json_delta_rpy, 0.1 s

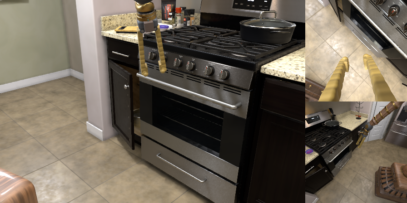R 766 -186 851, 31 4 -95, 57 -81 15, 48. Camera -202 -693 1196, 81 43 -41, 47 -88 0

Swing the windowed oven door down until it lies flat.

{"arm": {"position": {"x": 16.7, "y": 16.7, "z": -7.1}, "rotation": {"roll": -1.2, "pitch": -1.5, "yaw": 1.8}}}
